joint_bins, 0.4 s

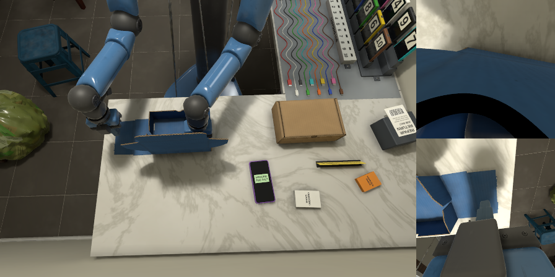R joints 0 15 90 2 -102 -17, 540 -208 79, 7 3 -100, 31 -95 -1, 0. L joints -19 7 89 -6 -88 34, 496 93 17, 17 4 -98, 26 -96 0, 0. Torso joints 727. Base. Camera 741 185 857, -30 -7 -95, -21 98 -1

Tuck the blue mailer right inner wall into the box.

146 142 79 124 151 103 0 128 128 128 128 128 128 8 128 128 128 128
